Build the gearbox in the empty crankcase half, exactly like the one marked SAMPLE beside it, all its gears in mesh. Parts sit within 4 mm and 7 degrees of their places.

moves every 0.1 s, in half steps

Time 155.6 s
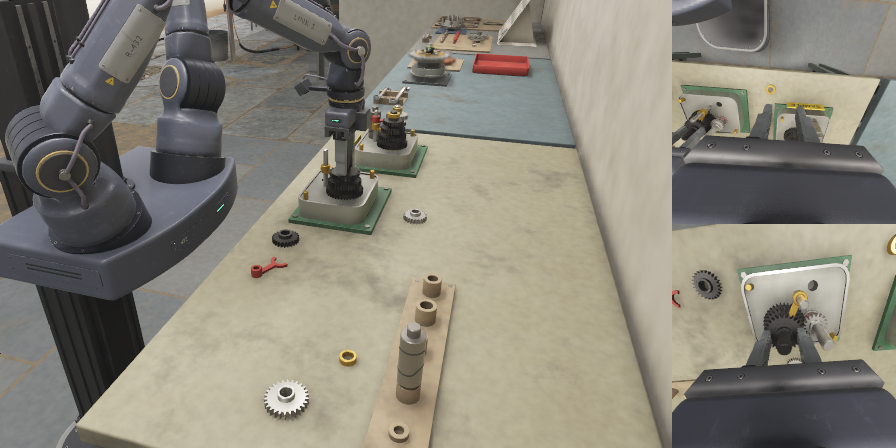C529 R504602491500600500530500595037e444507454 L488575558500600500529500596033e413497572

R527470495
R553480489
R575508484
R588534481
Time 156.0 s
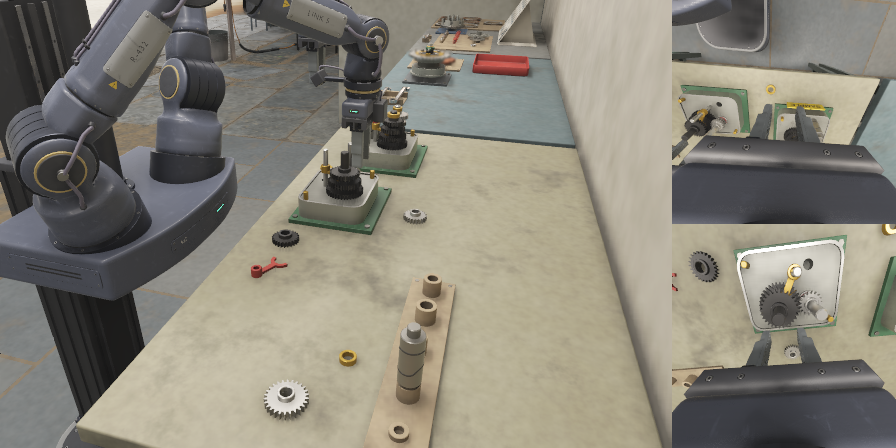C529 R511598489500600500530500595037e449511454 L488575558500600500529500596033e413497572

R594550481
R595554479501498498500
R584556483
R570554486
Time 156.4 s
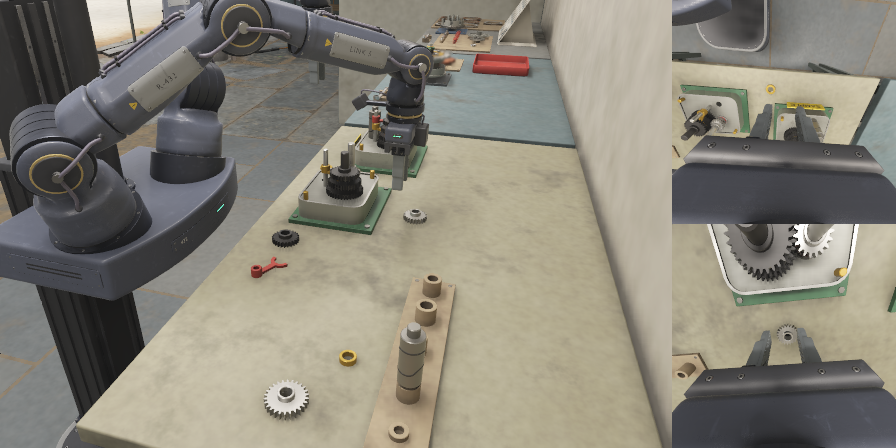C529 R533609485500600500529500596037e463529456 L488575558500600500529500596033e413497572

R544544491
R522532495
R508520497
R501514498
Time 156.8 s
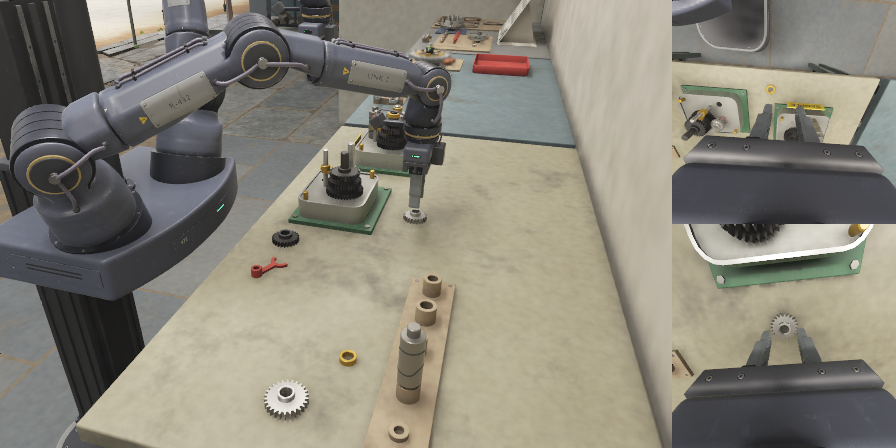C529 R539617484500600500529500596037e468539457 L488575558500600500529500596033e413497572

R498506499
hold
hold
hold
R496508498
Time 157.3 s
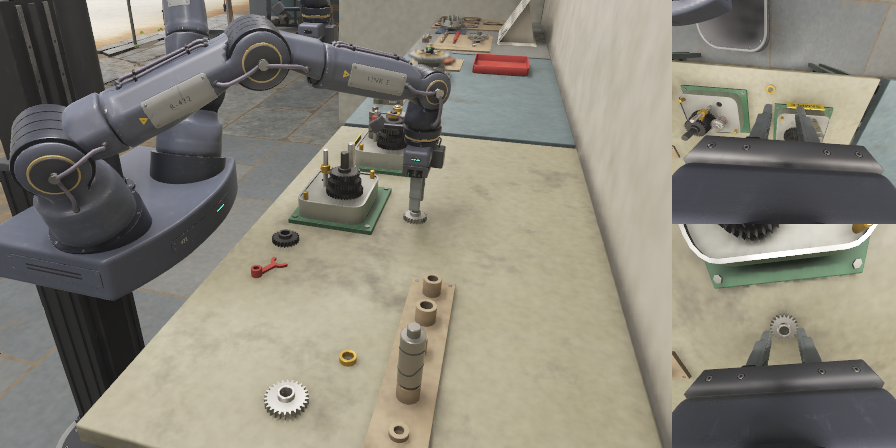C529 R539618484500600500529500596037e468539457 L488575558500600500529500596033e413497572

R496518498
R496526498
R498524499
hold
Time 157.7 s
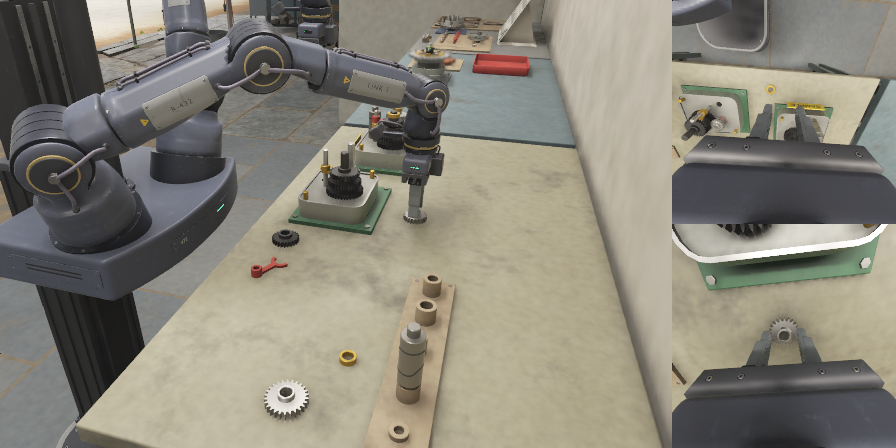C529 R539622484500600500529500596037e469541457 L488575558500600500529500596033e413497572

R498504499
hold
hold
R496498498500500500463
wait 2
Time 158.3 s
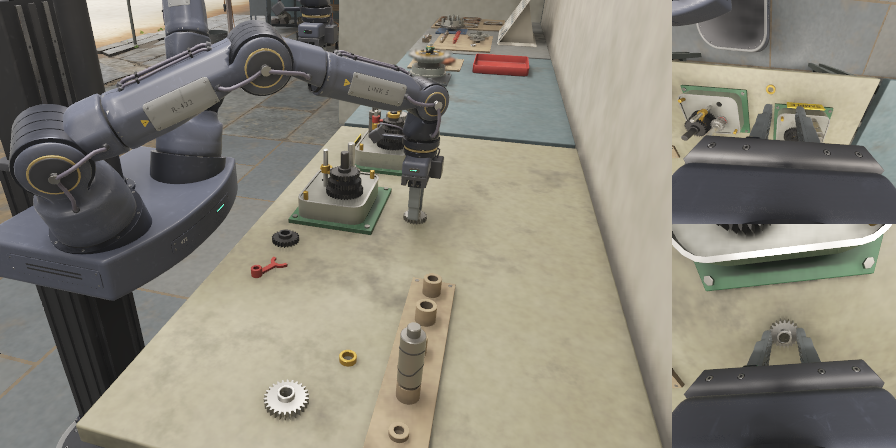C529 R539623484500600500529500596035e469541457 L488575558500600500529500596033e413497572

R498498499
hold
hold
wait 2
R496482500
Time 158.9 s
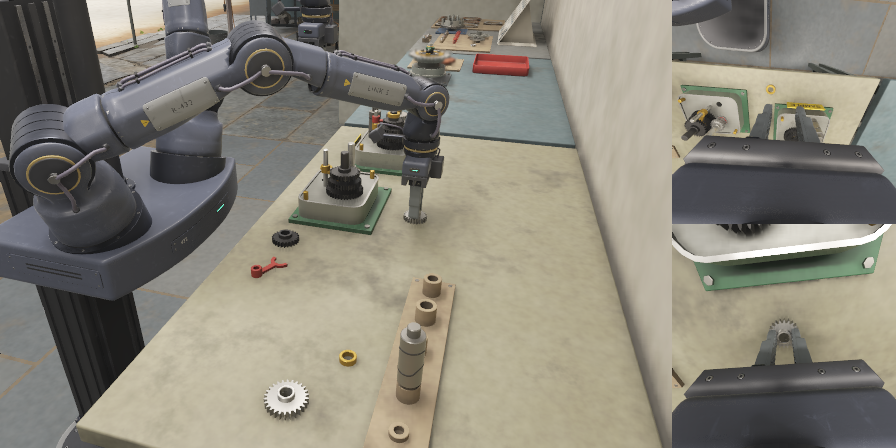C529 R539623484500600500529500596021e469541457 L488575558500600500529500596033e413497572

R490464502
R474436514
R454420525
R439408534500502500500
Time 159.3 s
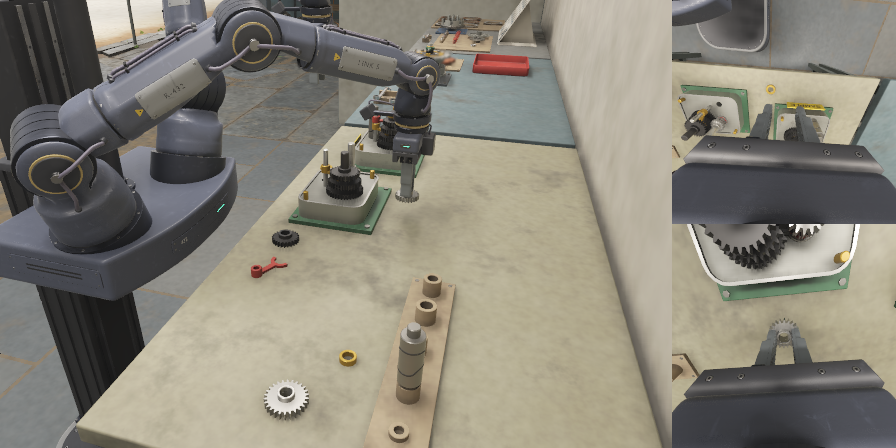C529 R533610488500600500529500596021e465532457 L488575558500600500529500596033e413497572

R430406538
R427408539501502503500
R427412539501502503500
R425420540500504500500
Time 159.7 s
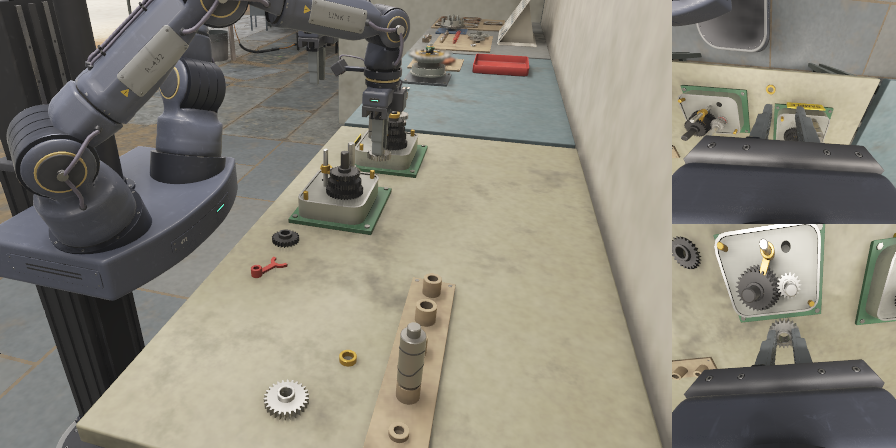C529 R519592496500600500531500595021e454517458 L488575558500600500529500596033e413497572

R424432542
R437460533
R455488521
R478506510
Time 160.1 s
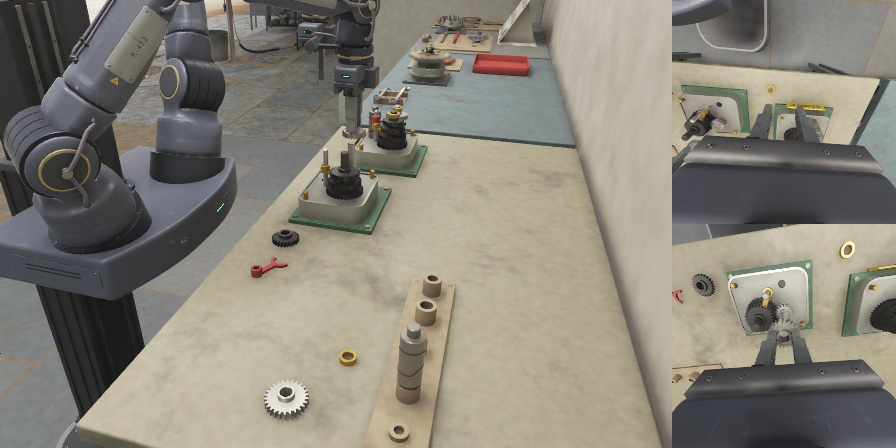C529 R507586502500600500532500595021e444509460 L488575558500600500529500596033e413497572

R492510503
R497508501
R496504498
R496500498
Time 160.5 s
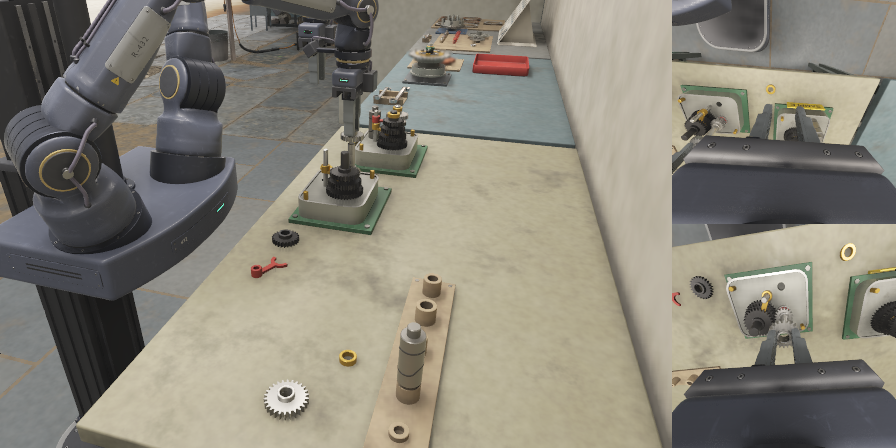C529 R507587503500600500532500595021e444509460 L488575558500600500529500596033e413497572

hold
hold
R498508499
R496520498500502500500
R496528498
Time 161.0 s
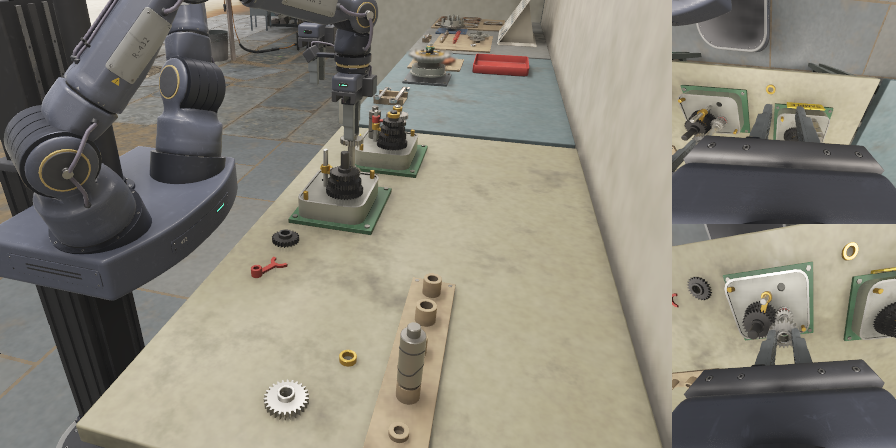C529 R507590503500600500532500595021e445509460 L488575558500600500529500596033e413497572

R498528499
R498530499
R498532499
R496530498
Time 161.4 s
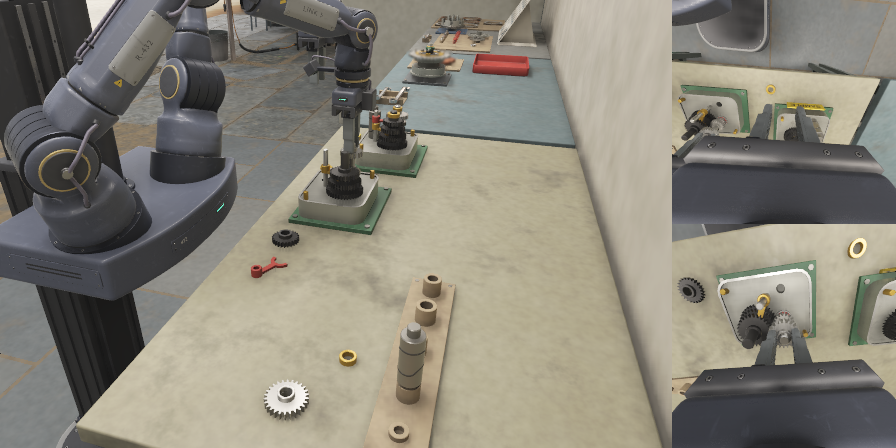C529 R507597503500600500533500595021e446511461 L488575558500600500529500596033e413497572

R498528499
R497528497
R497524497
R496512498
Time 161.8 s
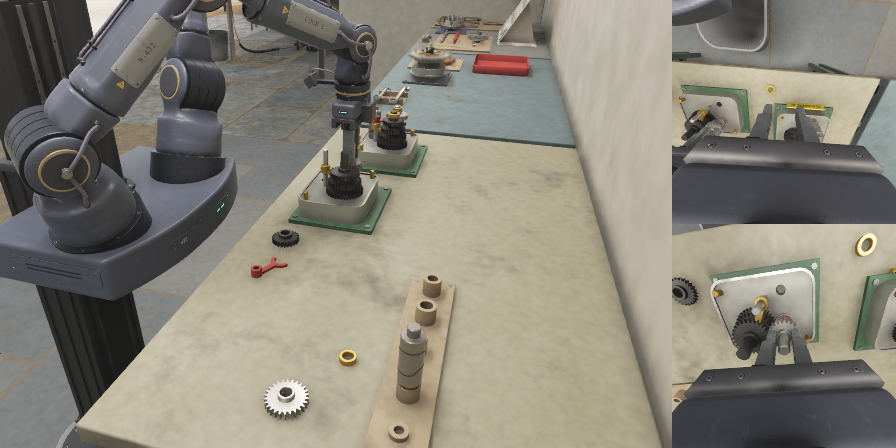C529 R507602503500600500533500595021e448512462 L488575558500600500529500596033e413497572

R498502499
hold
hold
R498502499500500500512
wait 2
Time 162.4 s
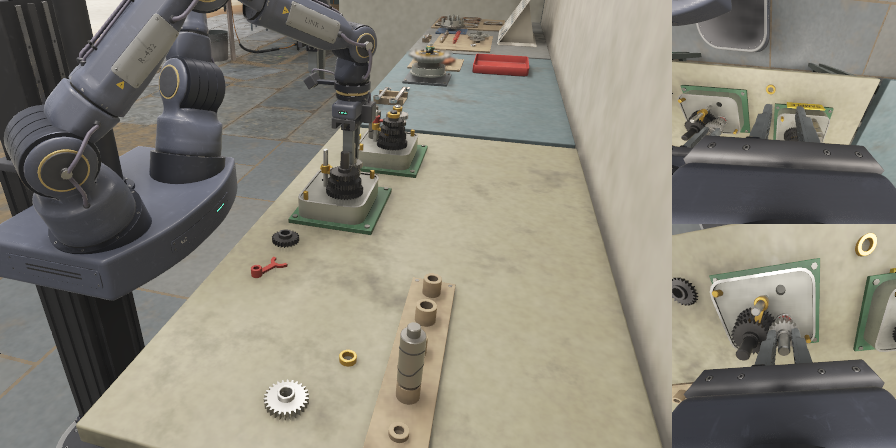C529 R507602503500600500533500595025e448513462 L488575558500600500529500596033e413497572

hold
hold
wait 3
R496484498
R496464498
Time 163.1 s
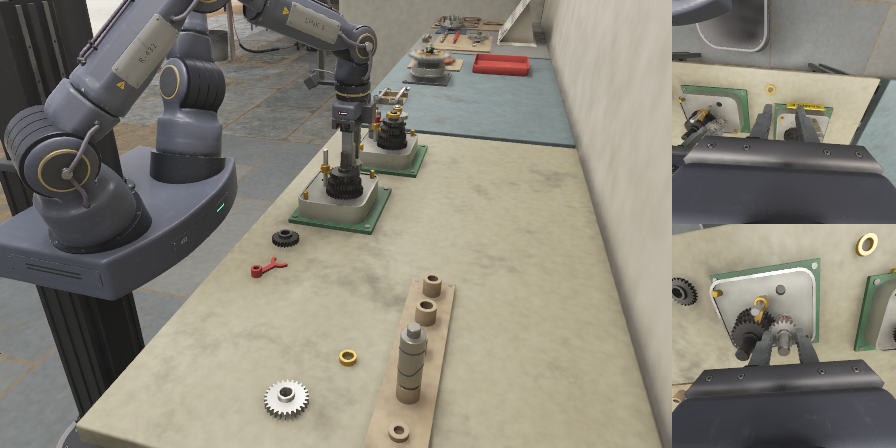C529 R507602503500600500533500595033e448512462 L488575558500600500529500596033e413497572

R495436496
R490422484
R471438452500502500500
R450472420500504500500
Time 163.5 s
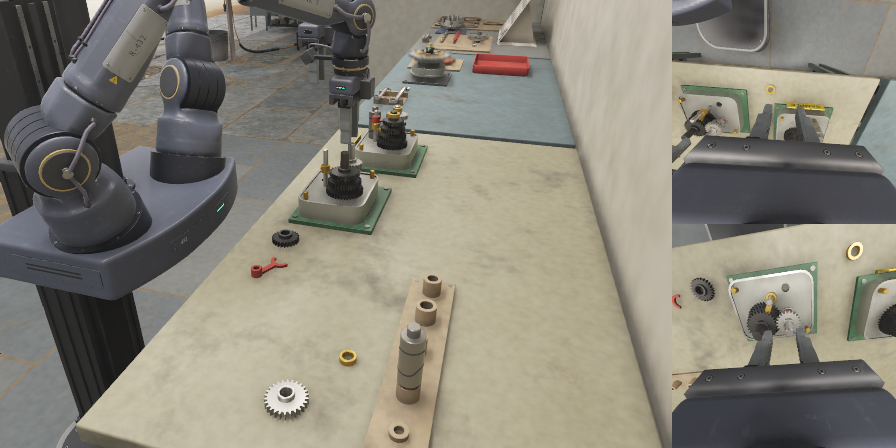C529 R505589499500600500533500594033e443506457 L488575558500600500529500596033e413497572

R439502402500506500500
R439518402500506500500
R441530403500506500500
R441536403500506500500
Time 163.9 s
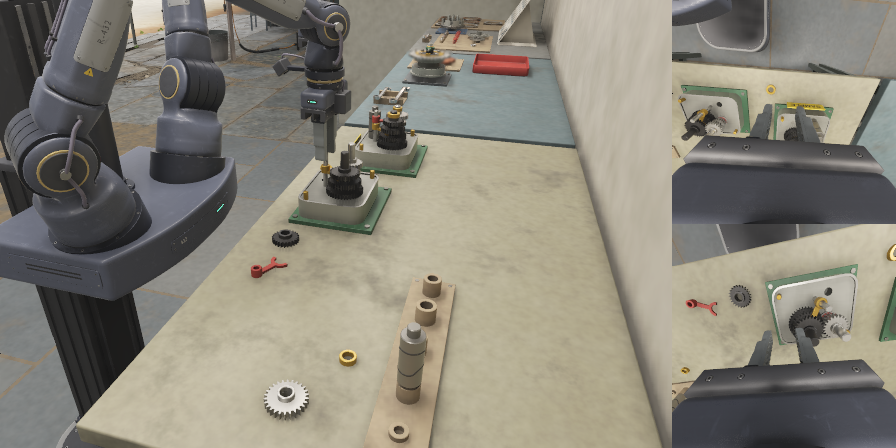C529 R493592479500600500537500593033e433497444 L488575558500600500529500596033e413497572

R441538403500506500500
R440540405499506502500
R441540407499506502500
R442542406500506500500
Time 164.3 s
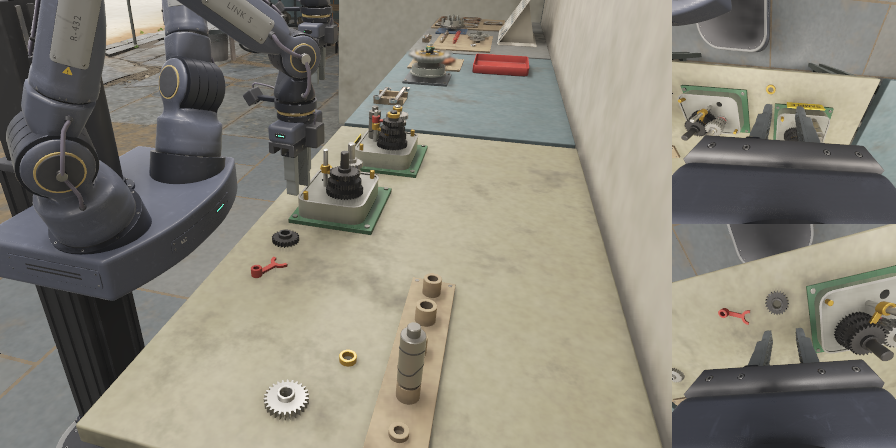C529 R481601460500600500541500591033e426493433 L488575558500600500529500596033e414497572

R444540406500506500500
R444540406500506500500
R447544414
R451548423498504499500
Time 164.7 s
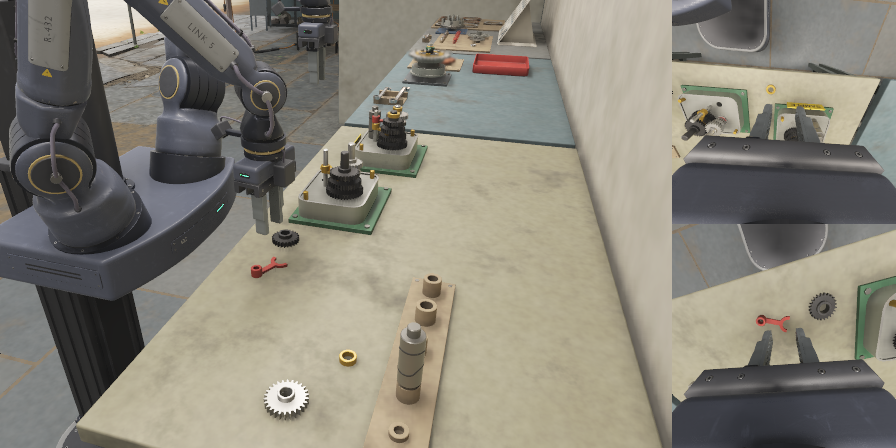C529 R470609441500600501544499590033e421492424 L488575558500600500529500596033e414497572

R468542448
R482532472
R492522490
R497514497
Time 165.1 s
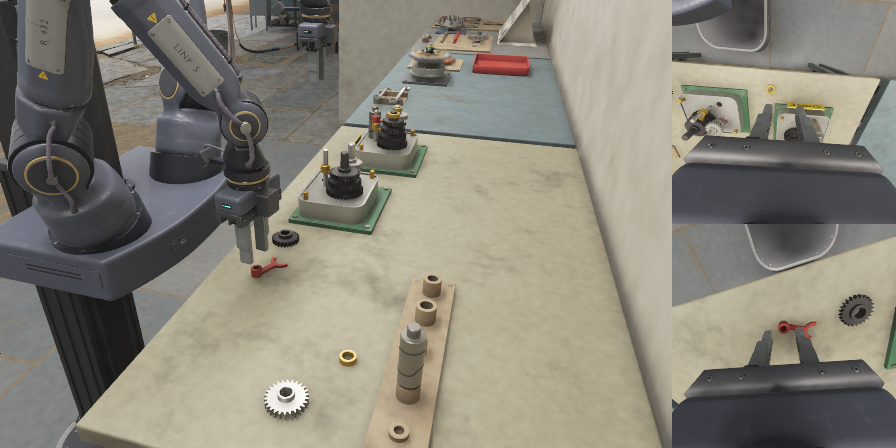C529 R466617434500600500545500589033e423493422 L488575558500600500529500596033e413497572

R498508499
R498504499
hold
hold
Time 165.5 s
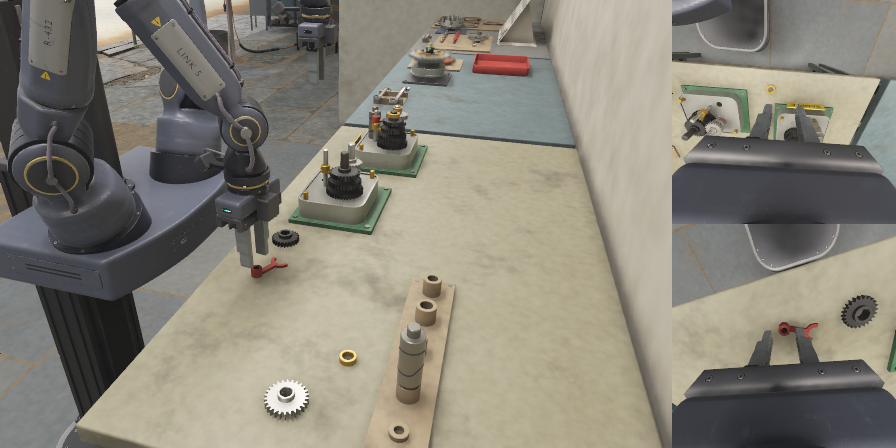C529 R466618434500600500545500589033e424494423 L488575558500600500529500596033e413497572

hold
R498512499
R498524499
R498530499
R500526500
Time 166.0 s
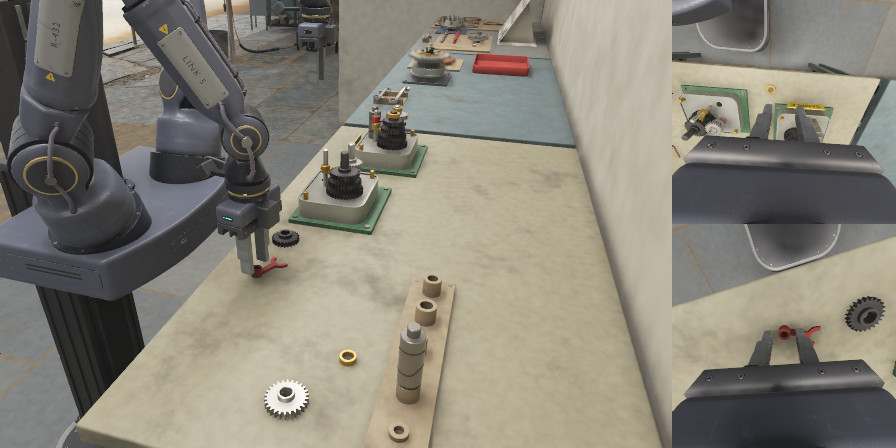C529 R466622434500600500545500589033e428495424 L488575558500600500529500596033e413497572

R498516499
hold
R498500499
hold
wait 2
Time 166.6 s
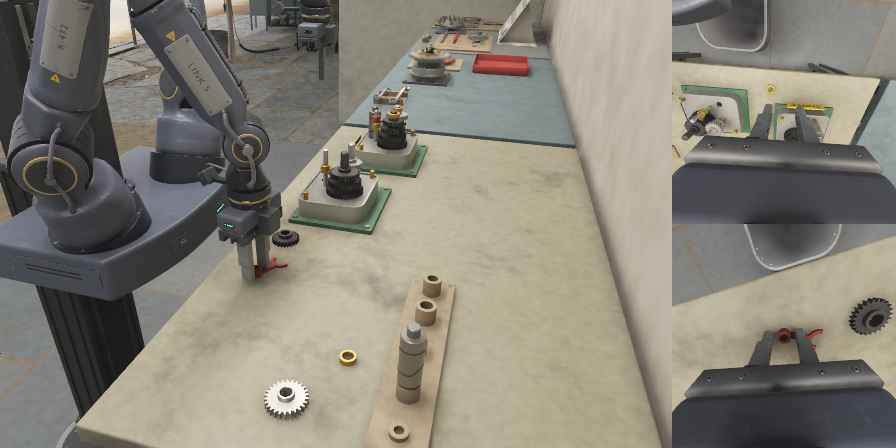C529 R466624434500600500545500589033e430496424 L488575558500600500529500596033e413497572

hold
R500500500
hold
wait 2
R498498499500500500467
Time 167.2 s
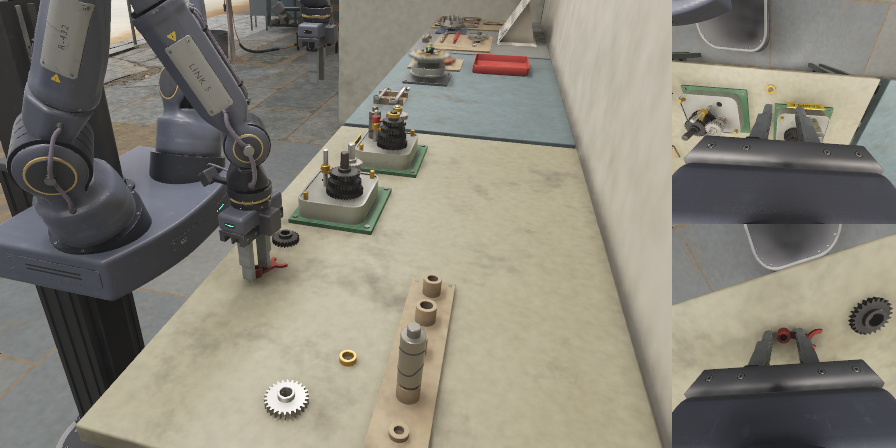C529 R466624434500600500545500589033e431497425 L488575558500600500529500596033e413497572

hold
hold
hold
hold
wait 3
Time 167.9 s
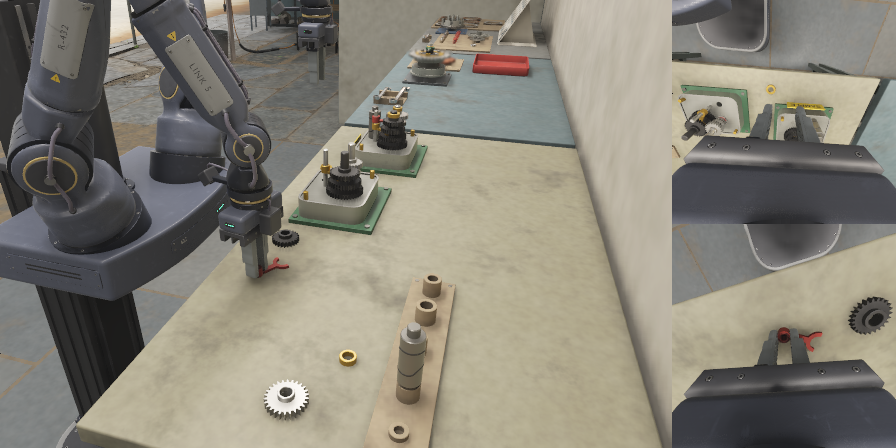C529 R466624434500600500545500589016e431496425 L488575558500600500529500596033e413497572

R497486501
R500470509
R510452531500504500500
R522444554500510500500
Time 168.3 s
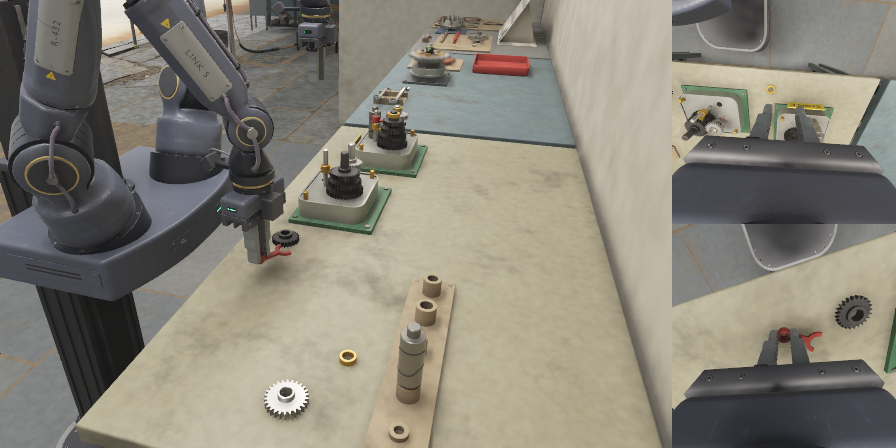C529 R468618438500600500547500588016e426494425 L488575558500600500529500596033e413497572

R530442575500518500500
R534444586502524501500
R538446592502528501500
R538448592500528500500
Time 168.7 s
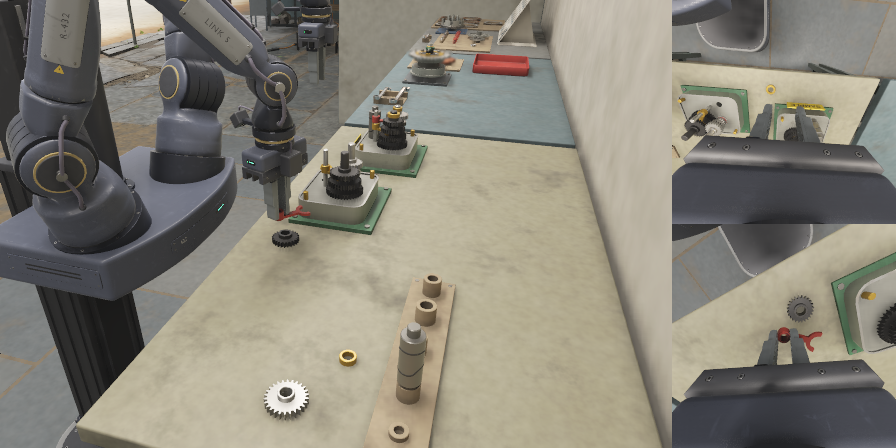C529 R474608453499600500559500580016e424493433 L488575558500600500529500596033e413497572

R536446591500528500500
R536446591501528498500
R538446590503528499500
R537448589502528501500
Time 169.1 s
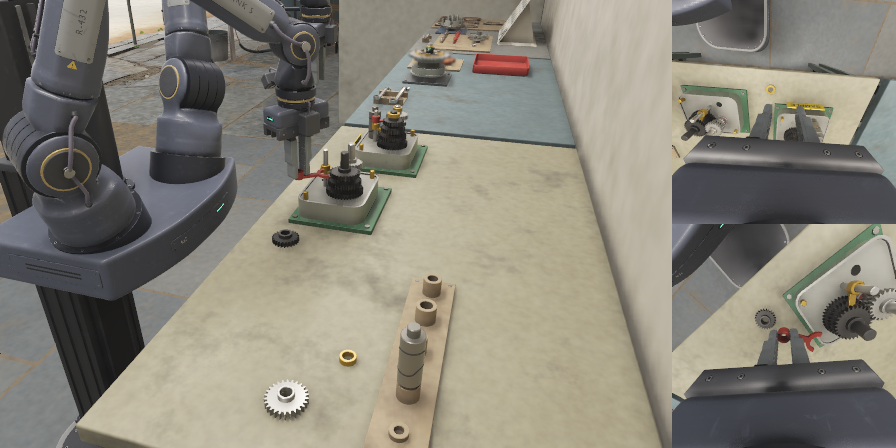C529 R483595474500600500576500565016e425493443 L488575558500600500529500596033e413497572

R538448590500528500500
R538452592500528500500
R537462589501526498500
R532474580501522498500
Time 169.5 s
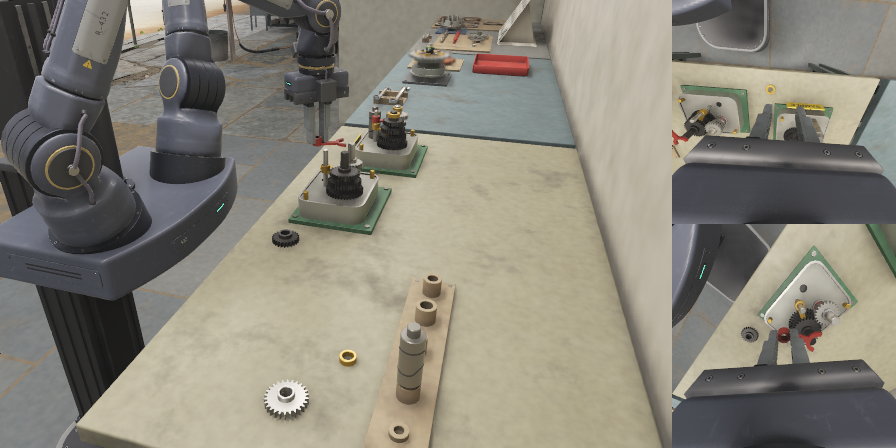C529 R491587493500600500587500549016e428497455 L488575558500600500529500596033e413497572

R524490559501514498500
R513504534
R505510513502502501500
R501508503
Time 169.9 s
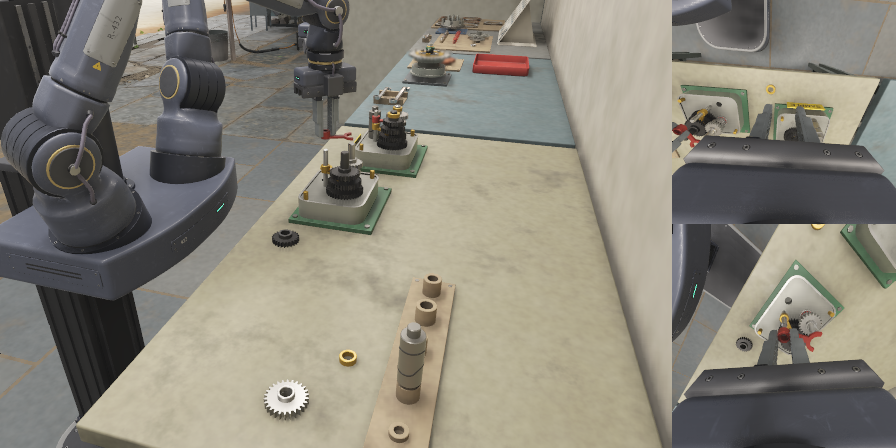C529 R494588500499600500589501545016e432501461 L488575558500600500529500596033e413497572

R498506499
R496504498
hold
hold
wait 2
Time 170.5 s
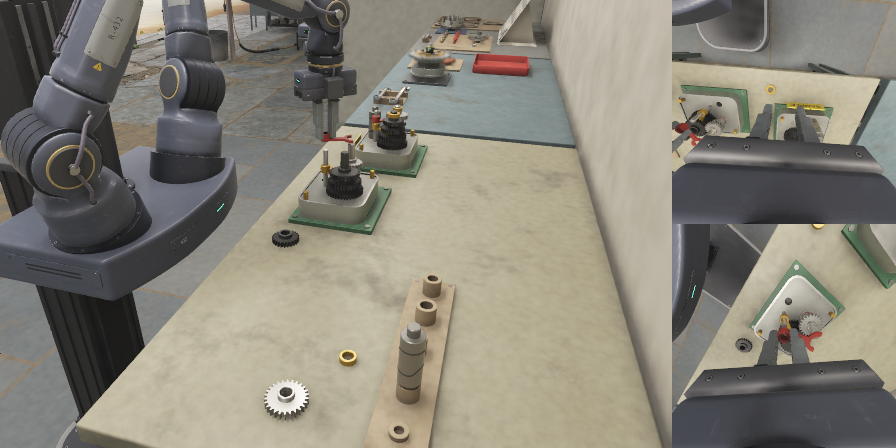C529 R494589500499600501589500545016e432501461 L488575558500600500529500596033e413497572

hold
R496498498
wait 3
R498498499499496497500
R498500499499490497500
R498500499499484497500
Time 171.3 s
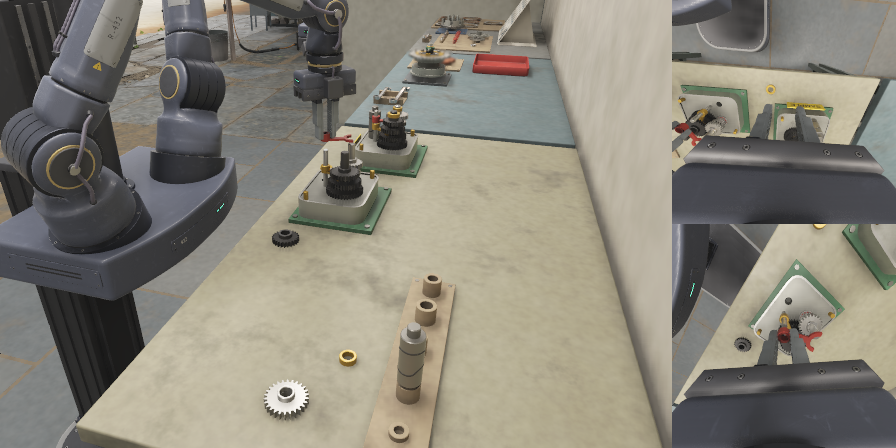C529 R494589500500600500588500548016e432501461 L488575558500600500529500596033e413497572

R498504499501484498500
R498514499501488498500
R498524499501496498500
R498528499
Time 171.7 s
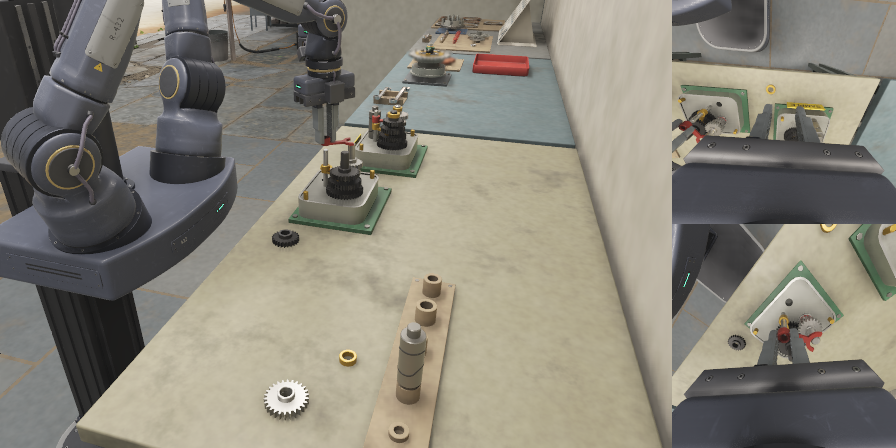C529 R494591500501600500584499555016e433501461 L488575558500600500529500596033e413497572

R498530499
R496530498
R496528498
R496526498
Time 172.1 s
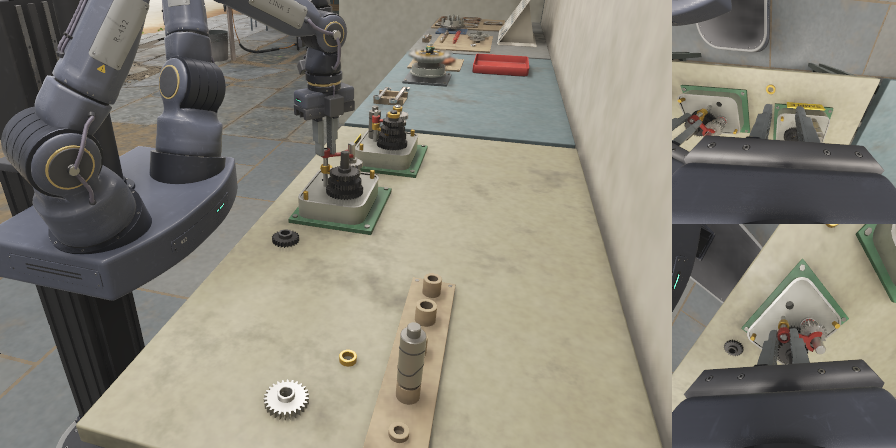C529 R494598500501600500584499555016e434503463 L488575558500600500529500596033e413497572

R498522499
R498514499
hold
hold
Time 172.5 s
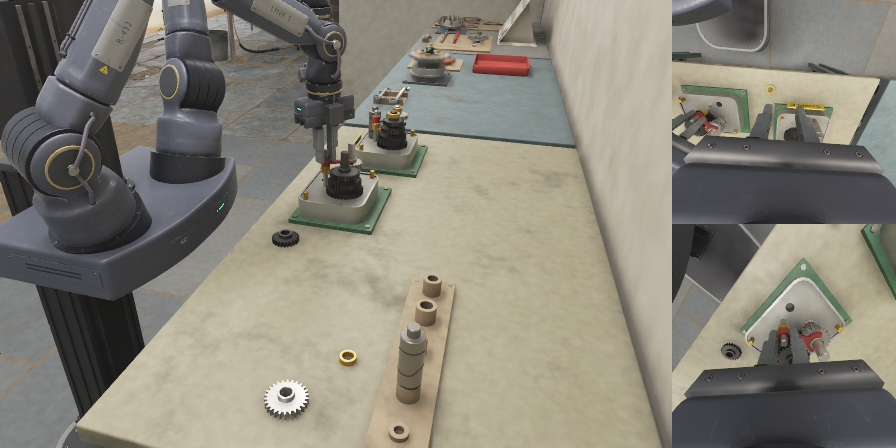C529 R494601500501600500584499555016e435504463 L488575558500600500529500596033e413497572

R498498499500500500513
hold
hold
hold
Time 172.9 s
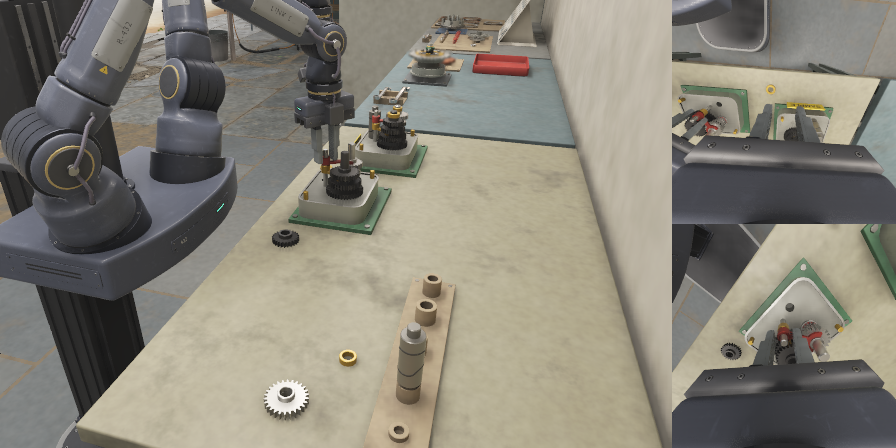C529 R494601500501600500584499555030e435504463 L488575558500600500529500596033e413497572

hold
hold
R497486497500500500510
R496472494500498500500
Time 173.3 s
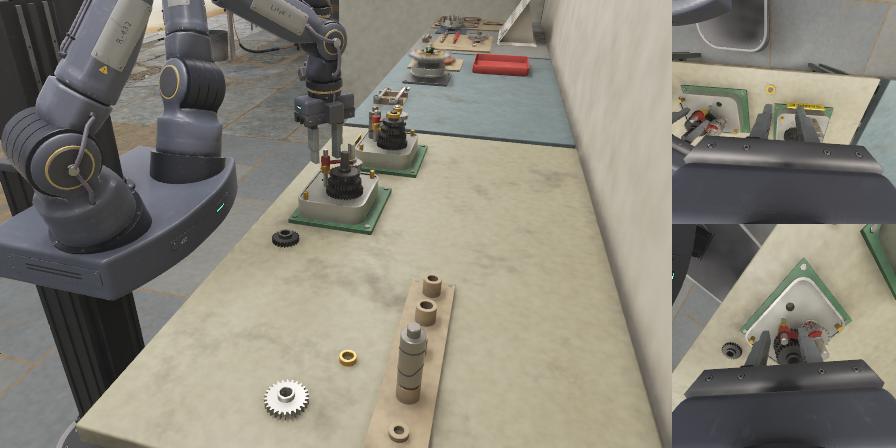C529 R494600500501600500584499555039e435504463 L488575558500600500529500596033e413497572

R488456479500492500500
R477454459500484500500
R464480433500476500500
R457516415500472500500
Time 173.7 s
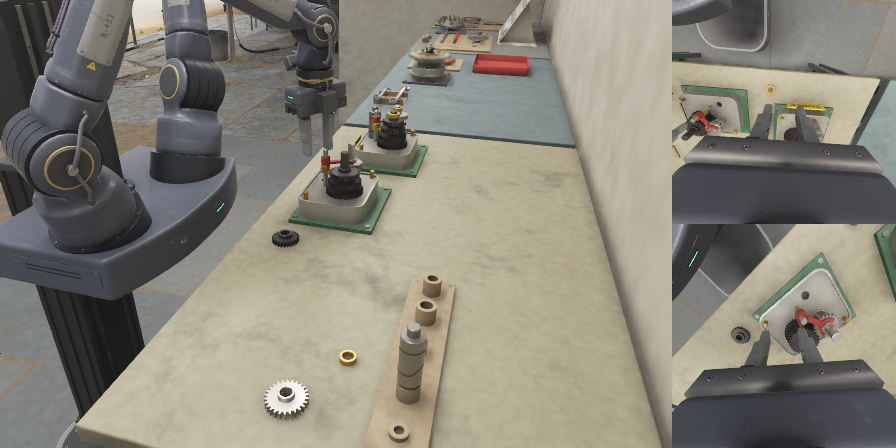C529 R490593493501600500578499563039e430498455 L488575558500600500529500596033e413497572

R455542410499470502500
R456550412499468502500
R457554417499468502500
R459556422500472500500
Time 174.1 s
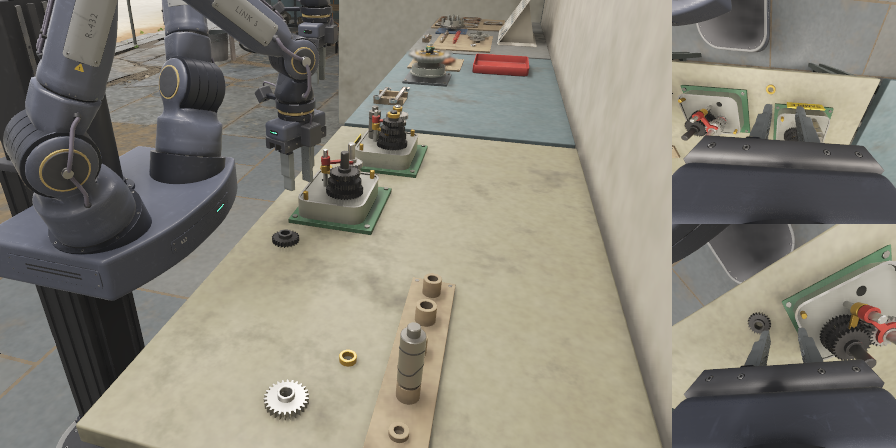C529 R481605473500600500560500580039e428495444 L488575558500600500529500596033e413497572

R462558428500478500500
R469554442498486499500
R481544460
R489532482500498500500
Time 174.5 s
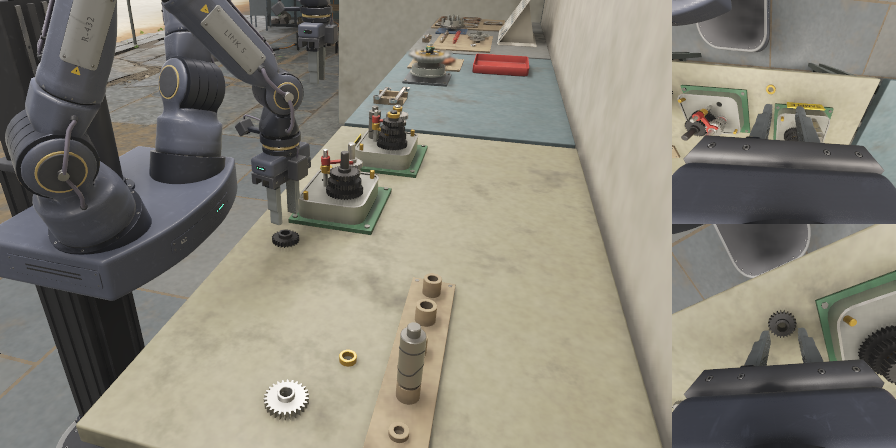C529 R476615463501600500553500585039e430496440 L488575558500600500529500596033e413497572

R494520493
R496512498
R498506499
hold
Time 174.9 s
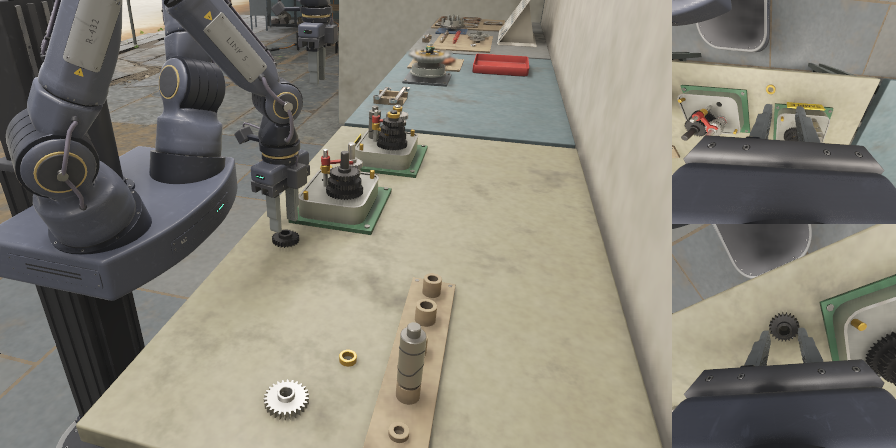C529 R475618462500600500553500585039e433497440 L488575558500600500529500596033e413497572

hold
hold
R498510499
R498522499
R499528497
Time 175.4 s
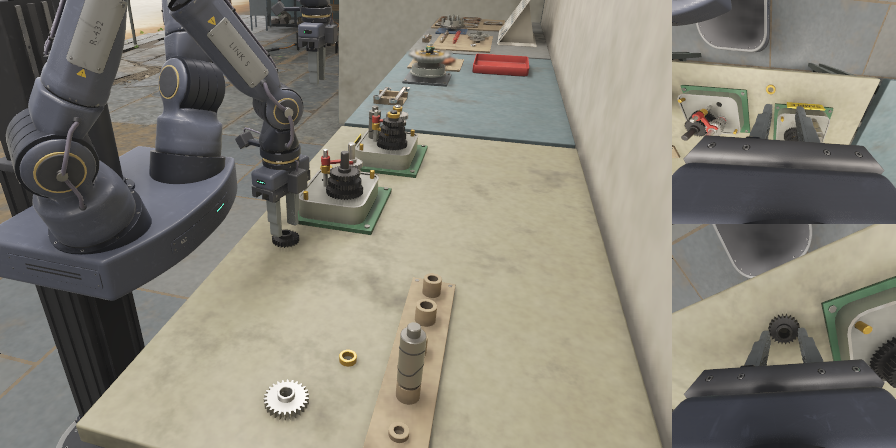C529 R476621462500600500553500585039e434498441 L488575558500600500529500596033e413497572

R499524497
R498514499
hold
hold
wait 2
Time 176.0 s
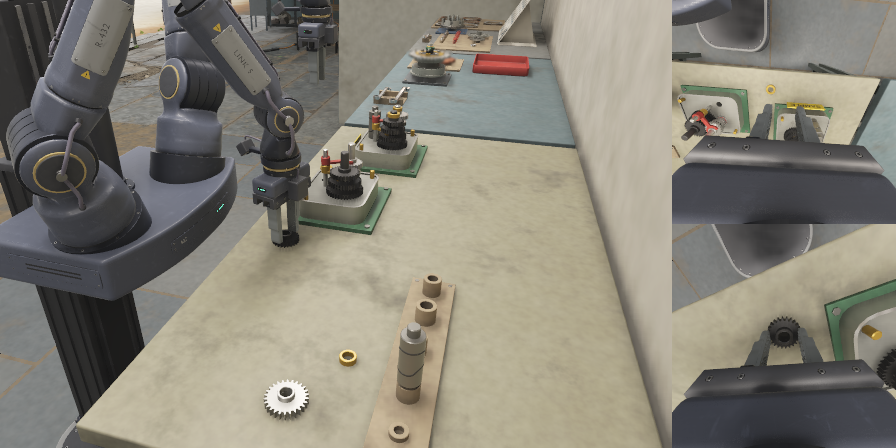C529 R476623462500600500553500585039e437499442 L488575558500600500529500596033e413497572

R498498499500500500460
hold
hold
hold
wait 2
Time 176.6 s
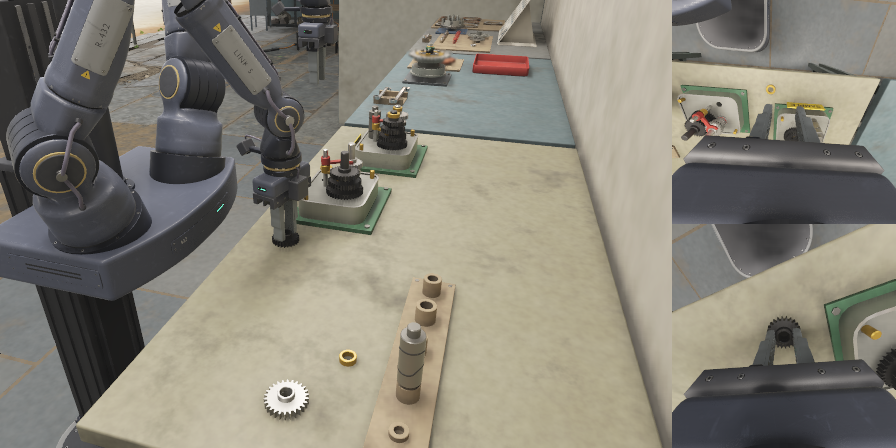C529 R476623462500600500553500585025e437499442 L488575558500600500529500596033e413497572

hold
hold
R498486499
R501470503
R515448516500496500500
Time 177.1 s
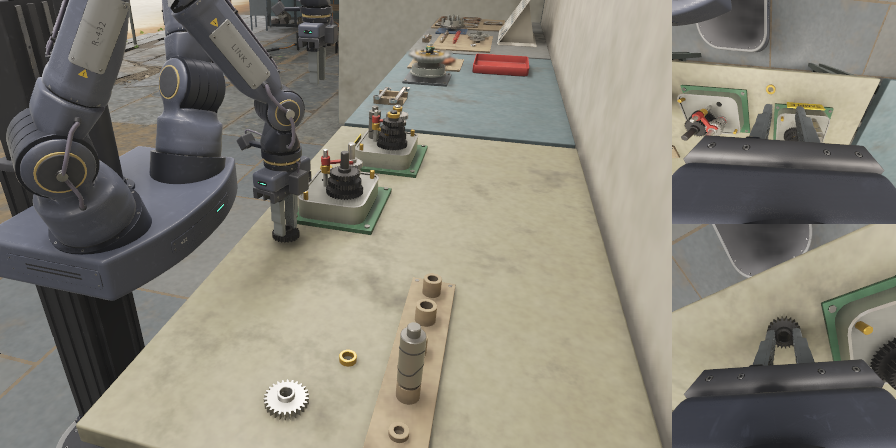C529 R476619463500600500553500585024e435498441 L488575558500600500529500596033e413497572

R528432530500492500500
R540420542500484500500
R548418550500478500500
R552418554500476500500
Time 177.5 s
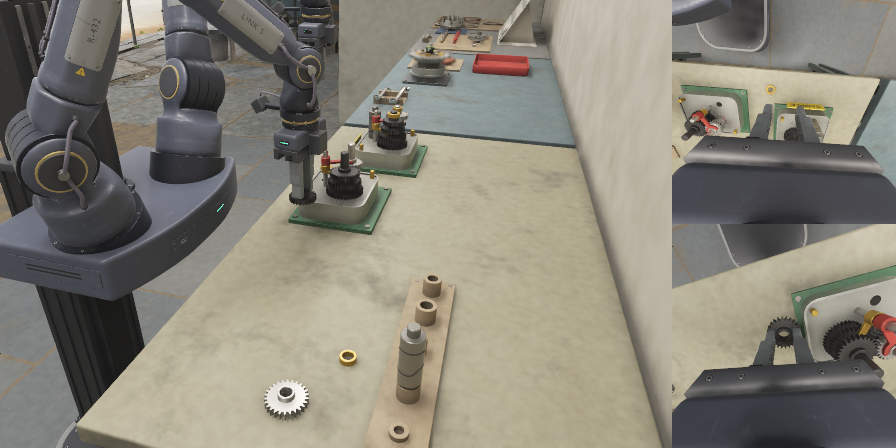C529 R484606471500600500544500590024e432496441 L488575558500600500529500596033e413497572

R551422552500476500500
R552422554501474498500
R554426555501474498500
R554440555500478500500
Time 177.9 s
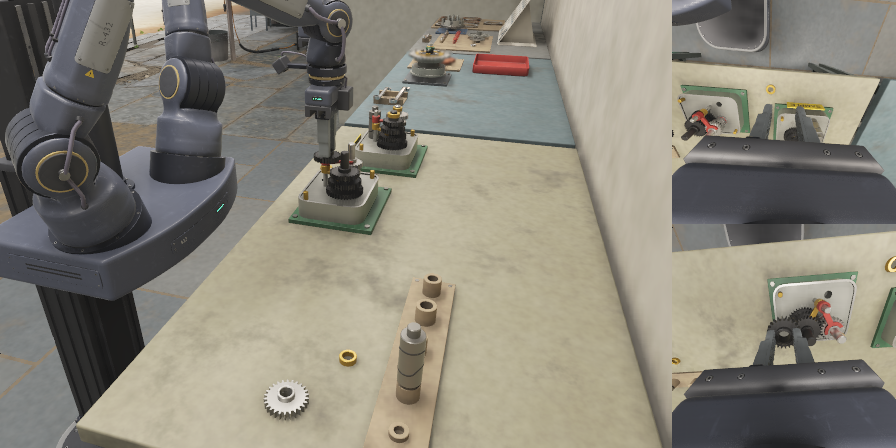C529 R497588483500600500525500597024e435498444 L488575558500600500529500596033e413497572

R549460551500480500500
R535484538
R521502522501494498500
R507510508
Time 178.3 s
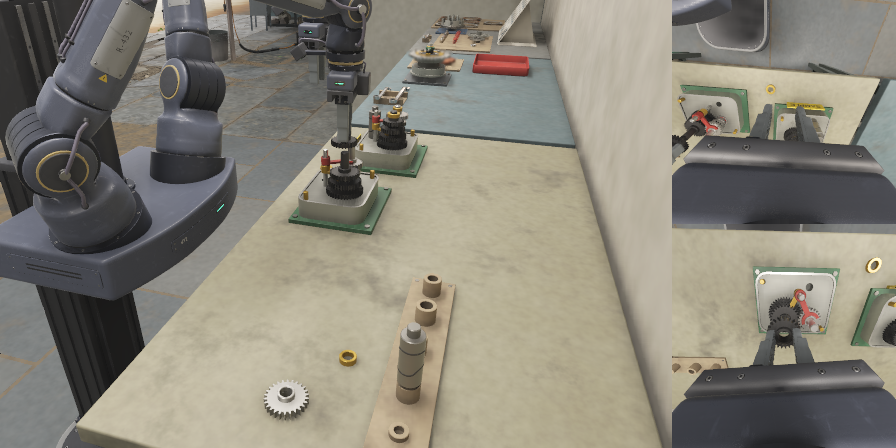C529 R504586491500600500517500598024e441503450 L488575558500600500529500596033e413497572

R502508501
R498506499
hold
R498500499
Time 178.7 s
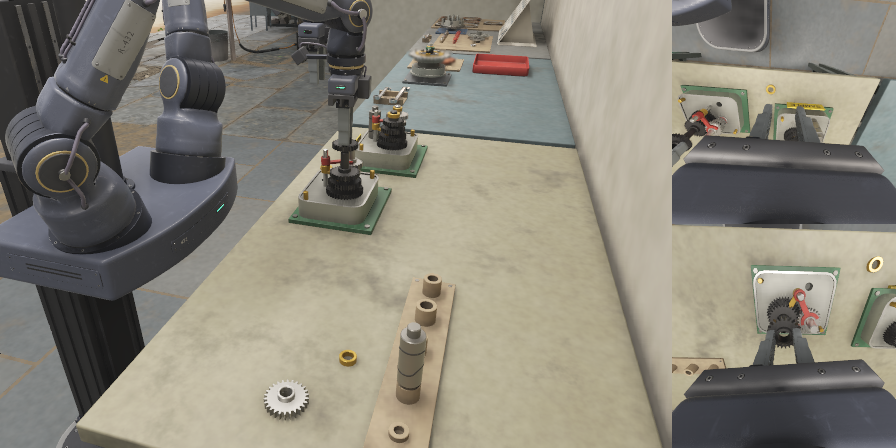C529 R504587491500600500517500598024e441504450 L488575558500600500529500596033e413497572

hold
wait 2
R497506497
R495516496
R497524497
